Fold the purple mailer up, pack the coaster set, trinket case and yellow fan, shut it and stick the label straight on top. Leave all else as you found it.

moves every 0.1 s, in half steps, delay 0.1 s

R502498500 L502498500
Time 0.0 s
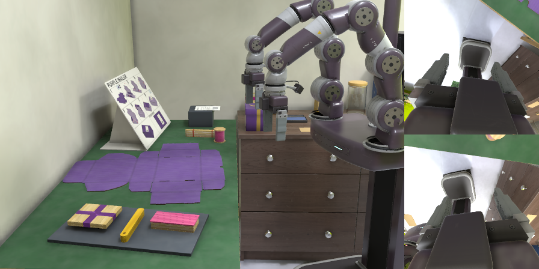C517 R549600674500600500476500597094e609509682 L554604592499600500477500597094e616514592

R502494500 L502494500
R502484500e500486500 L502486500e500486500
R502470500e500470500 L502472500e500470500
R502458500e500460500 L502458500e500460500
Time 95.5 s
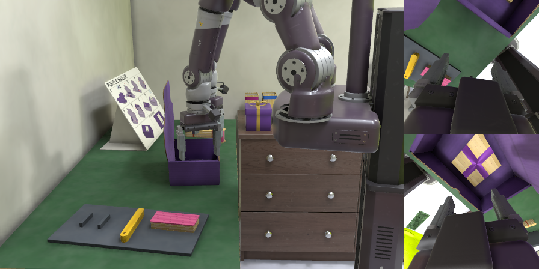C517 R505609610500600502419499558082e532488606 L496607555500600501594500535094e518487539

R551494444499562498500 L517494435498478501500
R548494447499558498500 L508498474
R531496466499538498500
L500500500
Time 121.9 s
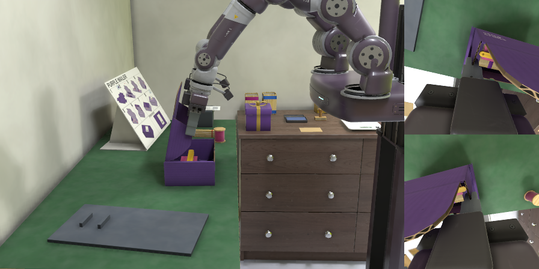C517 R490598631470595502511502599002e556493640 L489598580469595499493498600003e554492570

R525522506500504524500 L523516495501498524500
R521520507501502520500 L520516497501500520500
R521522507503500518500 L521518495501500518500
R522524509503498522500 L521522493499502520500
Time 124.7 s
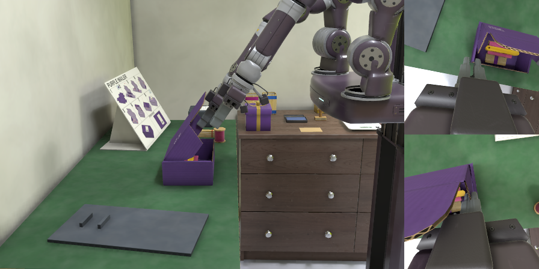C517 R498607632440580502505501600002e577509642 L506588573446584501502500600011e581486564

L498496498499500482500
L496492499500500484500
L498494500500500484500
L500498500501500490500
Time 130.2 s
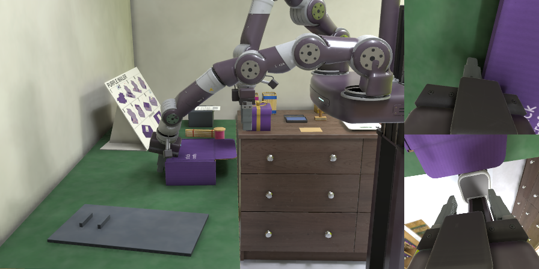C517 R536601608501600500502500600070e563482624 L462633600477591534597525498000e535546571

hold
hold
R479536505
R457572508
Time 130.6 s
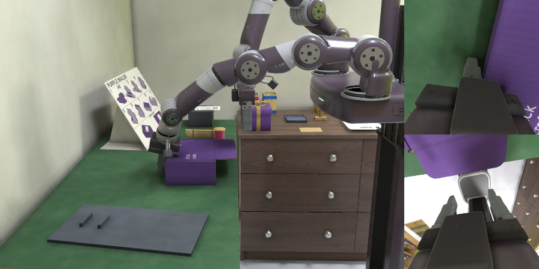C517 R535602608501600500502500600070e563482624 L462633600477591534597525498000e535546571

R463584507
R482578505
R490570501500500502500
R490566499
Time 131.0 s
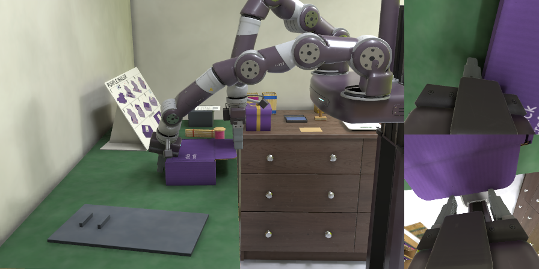C517 R528621609502600500502499600070e551499621 L462633600477591534597525498000e535546571

R486560500
R486558500
R488556502
R492548501 L502510502
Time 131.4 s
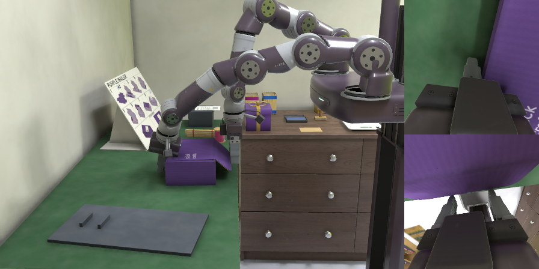C517 R526631609501600501502499600070e547507620 L462633600477591534597525498000e534546571

R504524499 L503494508
R518496499 L504476512
R518478499 L510460511503500504500
R512472500 L519452503
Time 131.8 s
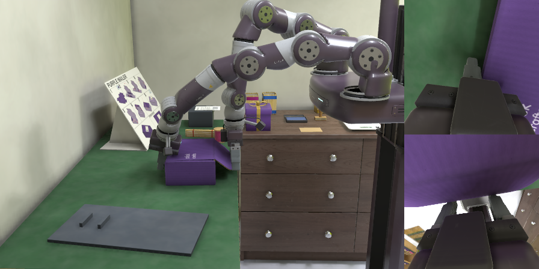C517 R527634609501600501502499600070e546510619 L463629602477591535597526498000e535540571

R508472501 L524460500
R502470500 L524474500
R486460500 L518488499
R472452500
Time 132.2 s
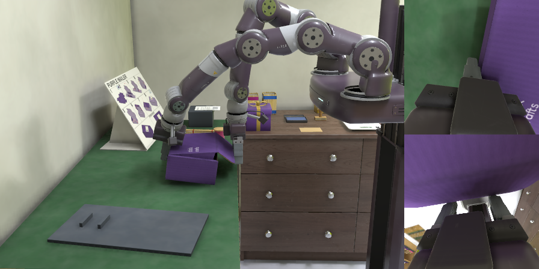C517 R528628609501600501502499600070e548505620 L466623602476590535596527498000e536531571

R462446500
R457450498
R453456499
R450466501
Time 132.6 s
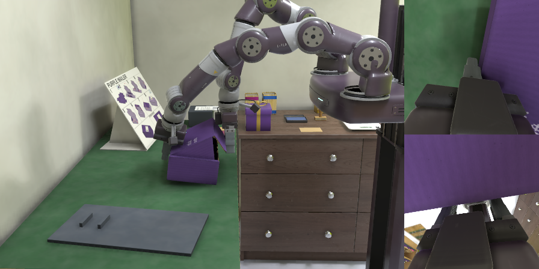C517 R521619609501600501502499600070e549500622 L467623602476591535597526498000e536531571

R448478502
R452490501
R468494501
hold
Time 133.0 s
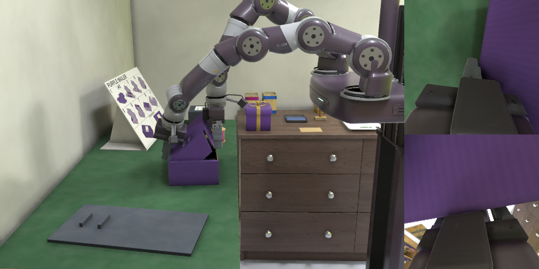C517 R511616610502600501502499600070e547502625 L467623602477591535597526497000e536530571

hold
hold
R497500496500498502500 L497516492500496502500
R495504495500494500500 L492528485500492502500
R497506494 L492536485
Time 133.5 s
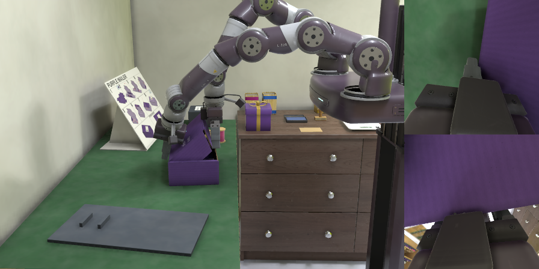C517 R510616610501600501501499600070e547502625 L466623602476591535597526498000e536531571

R499504496498498502500 L493536493
R504500497 L496532499
R508496499 L498528500
R508496499 L498524500
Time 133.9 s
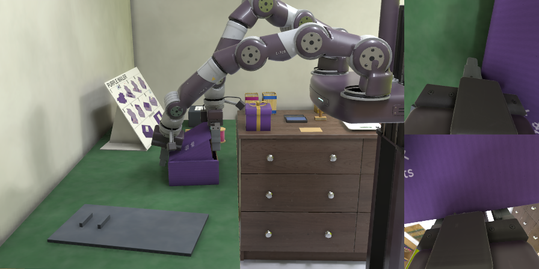C517 R510618609501600501498499600070e546504624 L464628600476591533597525500000e535537570

R510498499 L496524501
R516494500 L496526503
R524486500 L496526503
R541468502 L498526502
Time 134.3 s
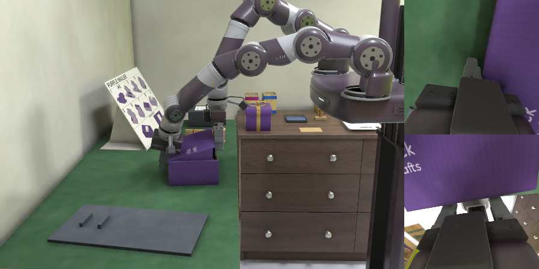C517 R513617609500600500498500600070e548501624 L464632599476591533597525501000e535542570

R551448507500500500484 L496522501503500504500
R546438524 L498518502
R532434542500500498466 L500506502
R516438554 L504470501
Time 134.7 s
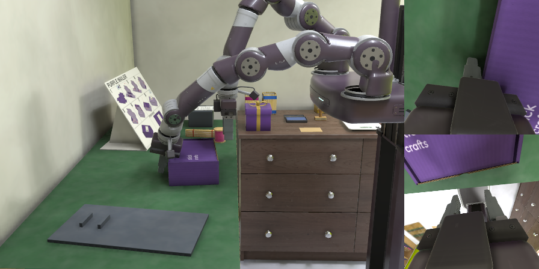C517 R522608611500600500498500600054e554491625 L463634599476591533597525501000e535544570

R510444557 L512430502501500504500
R508462539 L525406502492498503500
L539408502482496499500
L544426500473494494500
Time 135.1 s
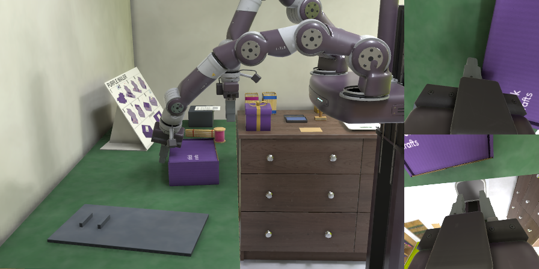C517 R524597621500600500499500600034e560482634 L467620600475592530597526501000e538524572

L544442500469492492500
L542448500465492493500
L540448500465492493500
L528464500475494496500
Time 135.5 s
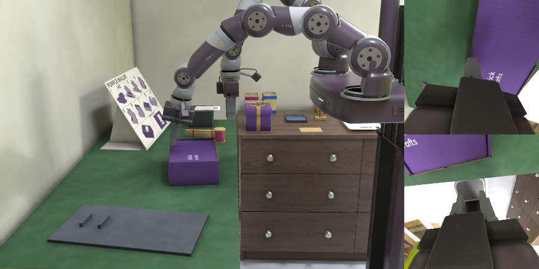C517 R524598621501600500499500600034e559482633 L476608600478597508597522500000e543510580

hold
hold
hold
hold
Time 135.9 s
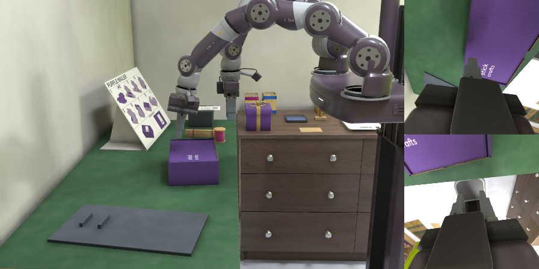C517 R524597621501600500498500600034e559482633 L478605600479598500598521501000e544509581

hold
R504498501
hold
R504498499 L502498498
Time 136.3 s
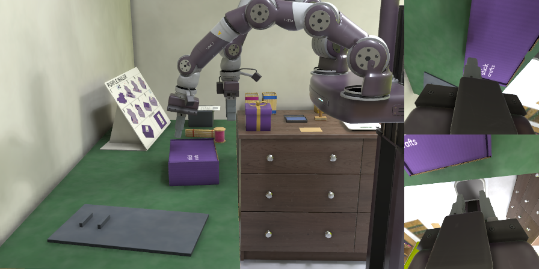C517 R524597621501600500499500600034e560482633 L478605600479598500598521501000e544509581

hold
hold
hold
B500496500
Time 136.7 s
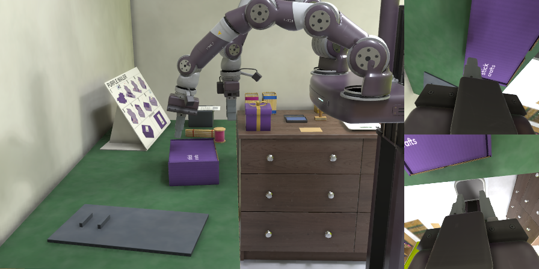C517 R524597621501600500499500600034e560482633 L478605600479598500598521501000e544509581

B499485500
B498470500
B497456500
B496447499
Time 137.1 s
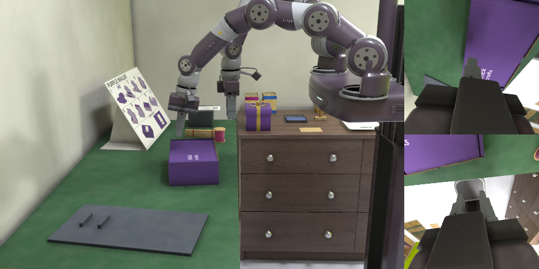C517 R525597628501600501498499600034e560482640 L478605607479598501598521501000e545509587

B496443499
B496444500
B497452500
B497463500
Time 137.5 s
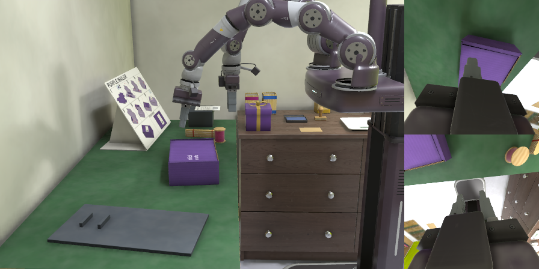C517 R527597656501600500499500600034e563482667 L481605635479598500598521501000e547509615

B499478500
hold
R501498492502500500500
hold
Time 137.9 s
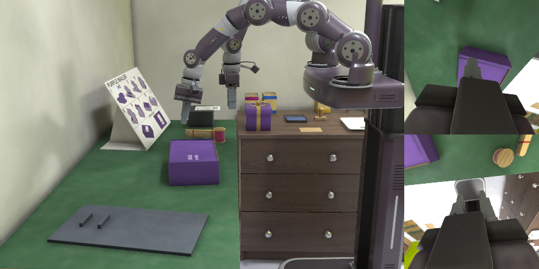C517 R527597661501600500499500600034e563482673 L481605640479598500598521501000e547509620

hold
hold
hold
hold
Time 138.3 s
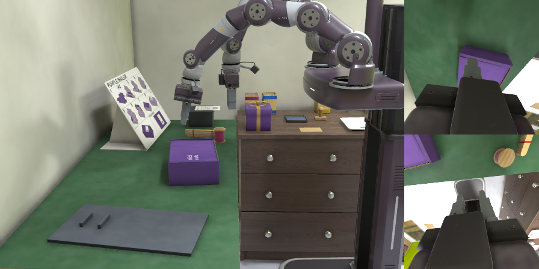C517 R527597661501600500499500600034e563482673 L481605639479598500598521501000e547509620

hold
hold
R499500506500498502500
R488504526501492506500
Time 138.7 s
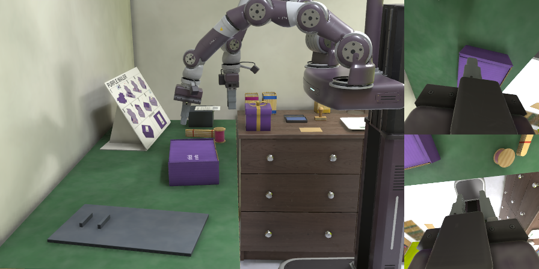C517 R527598661501600500498500600034e563482673 L481605639479598500598521501000e547509620

R473512552501484510500
R462518582502476516500
R454522610505468521500
R453526634508458527500
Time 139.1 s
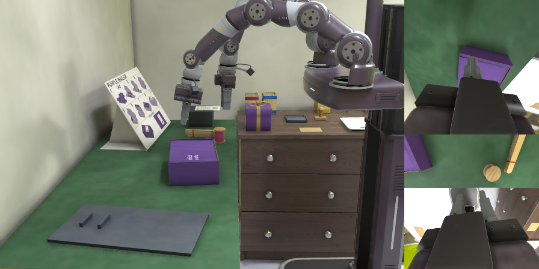C517 R521601673492600501485498599034e560483678 L481605639479598500598521501000e547509620

R460526653511450531500
R476524663517444532500
R491520669521440535500
R508510663524438537500
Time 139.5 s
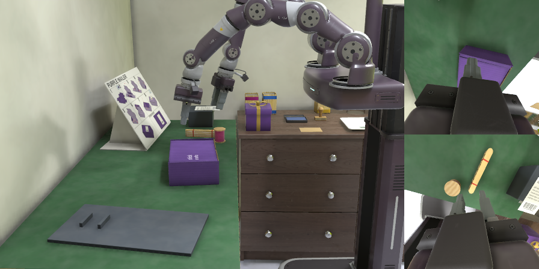C517 R514608709467595502447480583034e556488703 L481605639479598500598521501000e547509620

R525502654530440538500
R544498633534442539500
R557492609536448541500
R561484584536456541500
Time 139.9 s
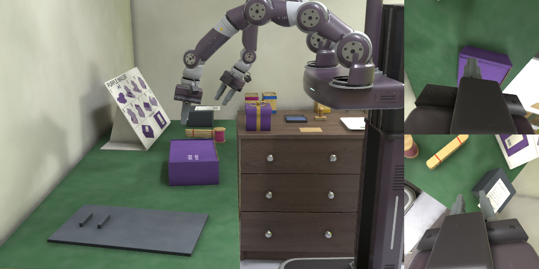C517 R520608734444583502430452553034e562491723 L481605639479598500598521501000e547509620

R562476566536462539500
R560472550536470535500
R554470535533480532500
R544470524528486526500
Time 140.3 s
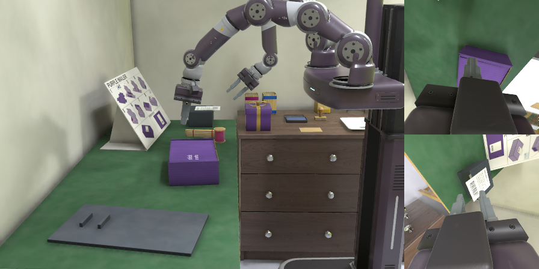C517 R533602748422562505439423516034e580497745 L481605639479598500598521501000e547509620

R533476515521490521500
R522484509512494514500
R510492502505498507500
hold
